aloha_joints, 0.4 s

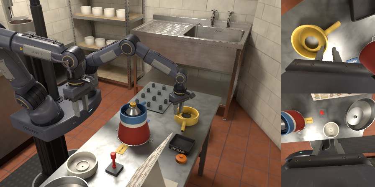R joints 2 6 14 101 -21 78 16, 402 -229 316, 0 0 -100, 1 -100 0, 40. L joints -7 62 -30 55 7 63 -40, 644 269 83, 0 0 -100, -49 -87 0, 28. Torso joints 495. Base. Camera 977 -809 839, -41 77 -50, 88 47 -1
[-0.128, 1.075, -0.518, 0.968, 0.121, 1.106, -0.690, 0.25, 0.043, 0.096, 0.249, 1.756, -0.373, 1.368, 0.287, 0.36, 0.495, 0.000, 0.000, 0.000]

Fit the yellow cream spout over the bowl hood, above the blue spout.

[-0.098, 1.129, -0.504, 0.964, 0.126, 1.049, -0.695, 0.25, 0.043, 0.096, 0.249, 1.755, -0.373, 1.368, 0.287, 0.36, 0.495, 0.000, 0.000, 0.000]
